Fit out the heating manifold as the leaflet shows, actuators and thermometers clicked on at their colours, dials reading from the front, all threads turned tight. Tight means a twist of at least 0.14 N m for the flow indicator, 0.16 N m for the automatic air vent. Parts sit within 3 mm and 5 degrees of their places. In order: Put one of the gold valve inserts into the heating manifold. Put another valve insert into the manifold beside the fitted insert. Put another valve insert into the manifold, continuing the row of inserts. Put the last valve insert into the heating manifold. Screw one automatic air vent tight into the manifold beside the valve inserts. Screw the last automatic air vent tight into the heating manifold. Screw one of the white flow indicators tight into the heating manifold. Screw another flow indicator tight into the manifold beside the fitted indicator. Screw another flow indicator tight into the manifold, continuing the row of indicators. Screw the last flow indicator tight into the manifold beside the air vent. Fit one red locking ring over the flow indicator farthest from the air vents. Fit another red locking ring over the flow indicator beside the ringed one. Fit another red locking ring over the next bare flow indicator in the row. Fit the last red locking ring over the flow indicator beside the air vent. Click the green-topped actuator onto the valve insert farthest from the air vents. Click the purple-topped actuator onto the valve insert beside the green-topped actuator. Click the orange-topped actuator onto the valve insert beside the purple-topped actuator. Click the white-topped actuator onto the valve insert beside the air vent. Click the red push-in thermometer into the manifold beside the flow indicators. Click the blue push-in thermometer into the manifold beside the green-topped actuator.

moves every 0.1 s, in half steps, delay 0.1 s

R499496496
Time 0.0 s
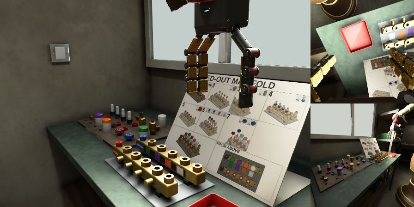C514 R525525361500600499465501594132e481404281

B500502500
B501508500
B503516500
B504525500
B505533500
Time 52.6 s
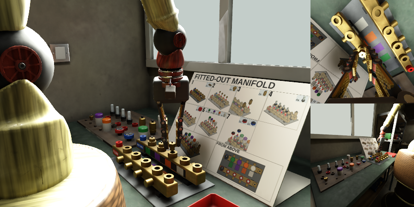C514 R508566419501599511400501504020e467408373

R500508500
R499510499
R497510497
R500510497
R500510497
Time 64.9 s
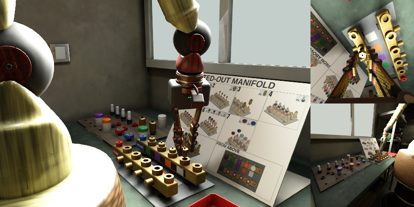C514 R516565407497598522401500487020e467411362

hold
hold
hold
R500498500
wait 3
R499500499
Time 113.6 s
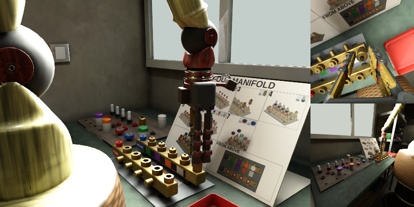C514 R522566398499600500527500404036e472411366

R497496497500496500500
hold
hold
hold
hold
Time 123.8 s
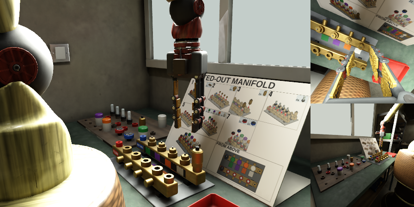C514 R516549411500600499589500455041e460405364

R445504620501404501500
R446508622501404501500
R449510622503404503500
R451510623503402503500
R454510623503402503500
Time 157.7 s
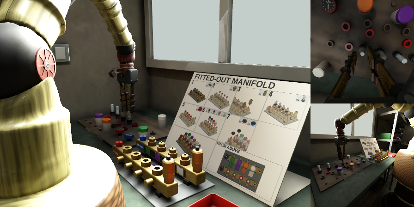C514 R466571533500600499427500568027e453451441

R499512496
R499506496
hold
hold
R499496499500500500480
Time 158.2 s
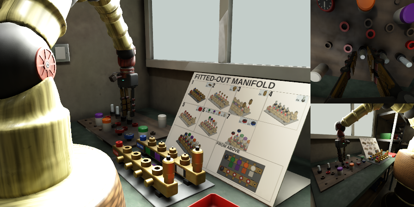C514 R466575533500600499427500568027e453453442

hold
hold
hold
hold
R499496496
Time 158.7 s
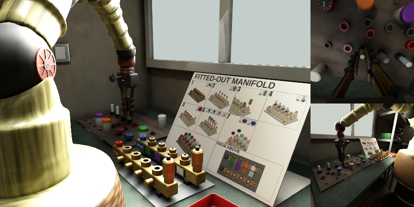C514 R466575533500600499427500568014e453454442

hold
hold
hold
hold
hold
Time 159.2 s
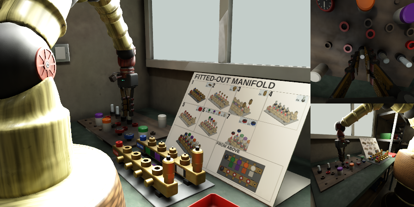C514 R466575533500600499427500568012e453454442

hold
R499482496
R499468493500498500500
R500450480500490500500
R501442462500480500500
R504440439500456500500
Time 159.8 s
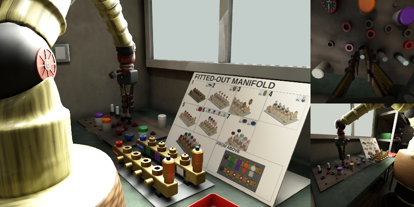C514 R466570532500600499425500566012e453450439

R506448421500432500500
R507460405500412500500
R505470395499402499500
R507476391499398499500
R508480390497396500500
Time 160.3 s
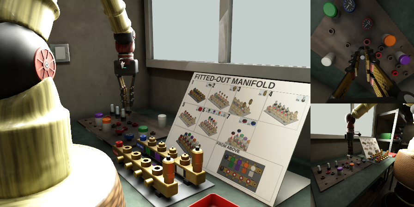C514 R468559511500600501400500508012e453431423

R508486390497396500500
R508488390499396499500
R507488388499398499500
R507486388499398499500
R507488388497396500500
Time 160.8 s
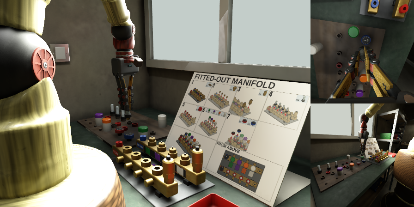C514 R470555482500600501435501424012e453417403

R508488390499396499500
R508492390499396499500
R507492391499398499500
R507496394497400500500
R507500400499404499500
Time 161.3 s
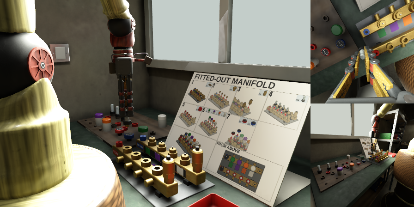C514 R472553454500600501523501403012e451409382

R507506414499418499500
R506510429499436499500
R504516448497456500500
R503520463497474500500
R500520477499488499500
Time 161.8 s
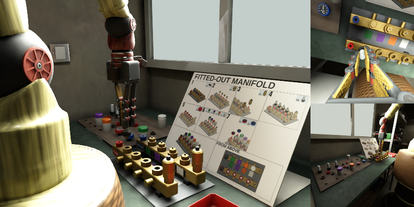C514 R474556433499600500578501438012e450406370

R499516487
hold
hold
hold
R500502497
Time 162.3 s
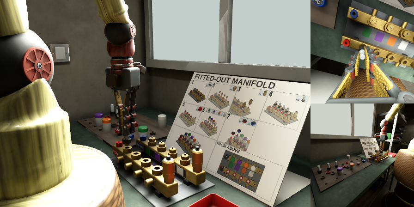C514 R474560430500600499582500442012e450407371

R500508497
R500510497
R500508497
R499510496
R499510496
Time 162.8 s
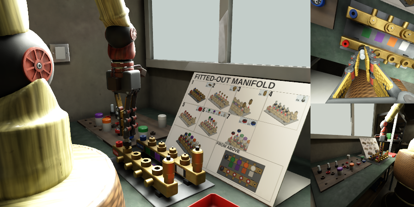C514 R474562430500600499581500442012e451408373

hold
hold
R499490496
R499480496
R499476496
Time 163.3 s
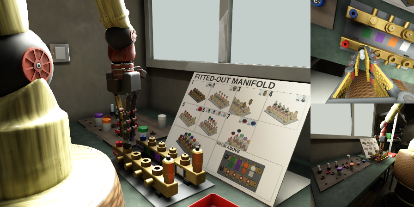C514 R474563430500600499581500442012e451408374

hold
hold
hold
hold
hold
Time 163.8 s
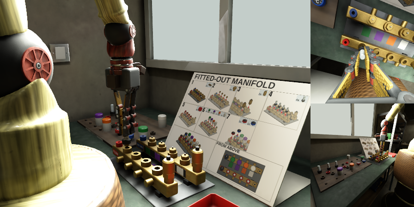C514 R474560429500600500581500442012e450407371

R500500500
R499500499
hold
hold
R499498499
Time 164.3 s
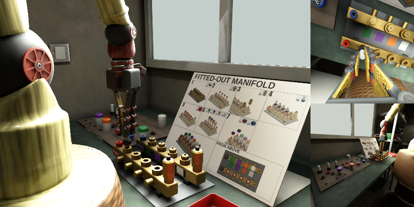C514 R474561430500600499581500442012e451407372

R499500499
R500506497
R500508497
R499510496
R497508497
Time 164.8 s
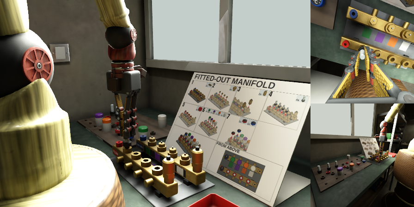C514 R474563430500600499581500442012e451408374

R499504499
hold
hold
R499504499500550500500
R499504499500600500500
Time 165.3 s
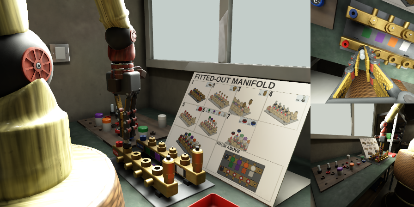C514 R474563430500600499579500439012e452408374

R499504499500622500500
R499504499500622500500
R499504499500624500500
R499504499500624500500
R499504499500624500500
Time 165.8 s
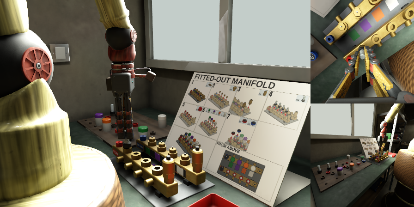C514 R474563430500600499483499401012e452408375

R499504499500624500500
R499504499500624500500
R499504499500624500500
R499504499500624500500
R499504499500624500500
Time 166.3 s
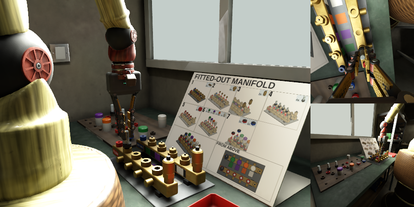C514 R474563430500600499404500472012e452408375

R499504499500626500500
R499504499500626500500
R497504500500624500500
R497504500500624500500
R499504501500624500500
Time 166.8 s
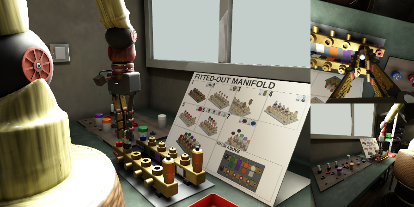C514 R474563430500600499433501574012e452408375

R499504501500624500500
R499504501500624500500
R500502500501624499500
R500502500500624500500
R500502500500624500500
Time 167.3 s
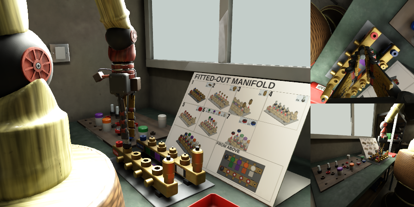C514 R474563430499600499537501593012e452408375

R500502500499624499500
R500502500499624499500
R500502500500626500500
R501502501501618499510
R500502500501574499500
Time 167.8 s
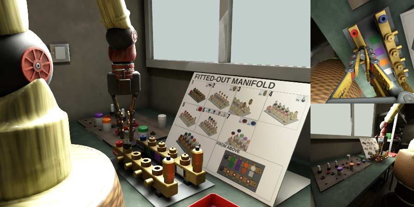C514 R474563430499600499598501518012e452408375

R500502500500528500500
hold
hold
hold
R499496496501492499500
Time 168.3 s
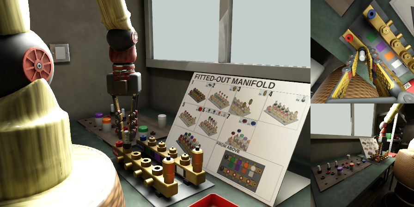C514 R475564431499600499599501485022e452409376

R499496496501450499500
R499496496500406500500
R500498497500382500500
R499498499500378500500
R499498499500378500500
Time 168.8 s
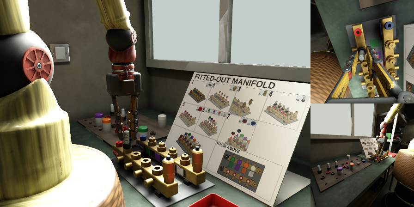C514 R475564431500600499586501550022e452408376

R500496497500378500500
R500496497500376500500
R499496496500376500500
R499498496500376500500
R500498497500378500500
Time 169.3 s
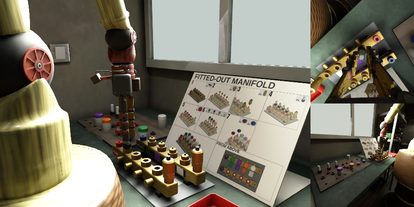C514 R474564430500600499492501600022e452408375

R499496499499378501500
R499496499500378500500
R499498499500376500500
R500498497500376500500
R500496497500378500500
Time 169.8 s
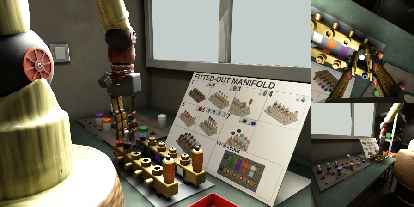C514 R474564430500600499412501547022e452408376

R500496497500378500500
R497496497500376500500
R497498497500376500500
R499498499500378500500
R500498497500378500500
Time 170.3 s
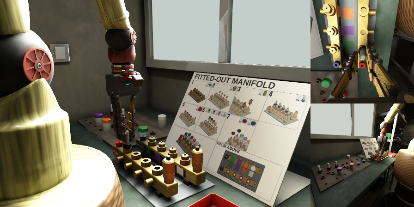C514 R474564430500600499427500432022e452408375

R500496497500378500500
R500496497500376500500
R499496499500376500500
R497498497500378500500
R497498497501378501500
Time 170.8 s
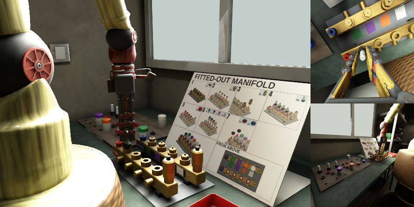C514 R475564431500600499529499404022e452408376

R499496496501386501485
R500496497500426500500
hold
R499498499500496500500
hold
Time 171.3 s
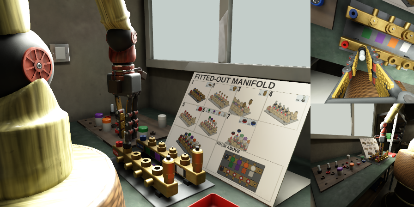C514 R474564430500600499582500443018e452408376

hold
hold
hold
hold
hold
